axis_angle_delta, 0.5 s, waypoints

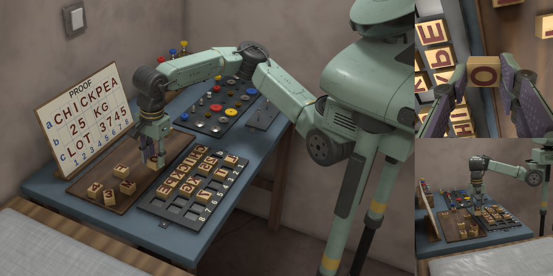R 614 289 87, 1 0 -100, 100 9 1, 35. Base. Camera -145 913 852, 54 -61 -58, -74 -68 2

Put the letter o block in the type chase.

position: -8.0 -10.7 -0.1; rotation: 0.00 0.10 1.00 6.2; gripper: 2.8
